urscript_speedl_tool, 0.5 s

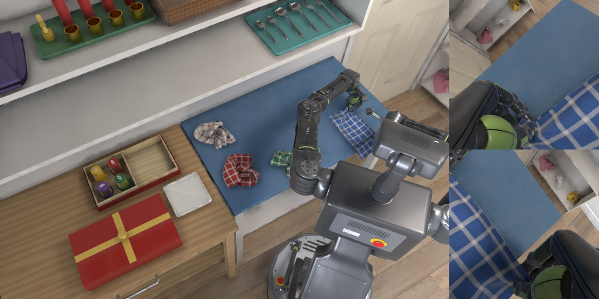R 632 1377 913, -17 97 -17, 66 24 71, 0, tips 15 40 125, 22 51 126, 4 48 125, -12 47 122, -28 49 109. L 543 1380 1105, -21 97 -10, -89 -24 -40, 0, tips 18 -49 122, 21 -63 125, 4 -46 125, -12 -51 121, -28 -53 110. Base. Camera 2206, -3 84 54, 100 4 0

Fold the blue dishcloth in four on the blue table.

speedl(in_tool([0.001, 0.002, 0.002, 0.00, -0.01, 0.00]), a=5) # right
rq_move(255) # right
set_thumb([0.000, 0.000, 0.000]) # right
set_index([0.000, 0.000, 0.000]) # right
set_middle([0.000, 0.000, 0.000]) # right
set_ring([0.000, 0.000, 0.000]) # right
set_little([0.000, 0.000, 0.000]) # right
speedl(in_tool([0.000, -0.001, 0.002, -0.01, -0.01, 0.00]), a=5) # left
rq_move(255) # left
set_thumb([0.000, 0.000, 0.000]) # left
set_index([0.000, 0.000, 0.000]) # left
set_middle([0.000, 0.000, 0.000]) # left
set_ring([0.000, 0.000, 0.000]) # left
set_little([0.000, 0.000, 0.000]) # left
set_base([0.000, 0.000, 0.000])
